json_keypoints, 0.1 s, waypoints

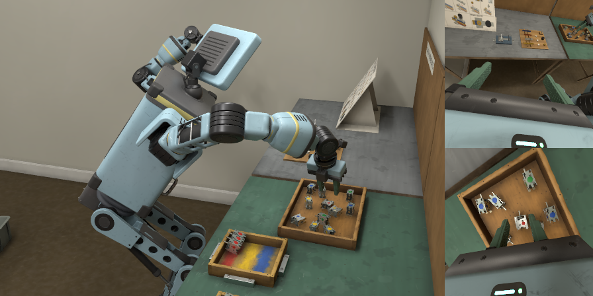R 608 -308 71, 21 32 -92, 83 -55 0, 41. L 253 513 302, 72 -41 -56, -50 -86 -1, 110. Base. Camera 307 -1694 791, -3 92 -38, 100 3 -1
{"right": {"points": [583.1, -346.4, 182.3, 582.9, -291.2, 71.5, 633.5, -324.9, 71.3]}, "left": {"points": [167.3, 562.3, 369.2, 220.5, 457.0, 300.6, 286.2, 569.2, 302.5]}, "base": [0.0, 0.0, 0.000]}

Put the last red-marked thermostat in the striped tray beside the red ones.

{"right": {"points": [583.0, -346.4, 178.2, 582.9, -291.2, 67.5, 633.5, -324.9, 67.3]}, "left": {"points": [167.2, 562.2, 369.2, 220.5, 456.9, 300.7, 286.1, 569.1, 302.6]}, "base": [0.1, 0.6, 0.001]}
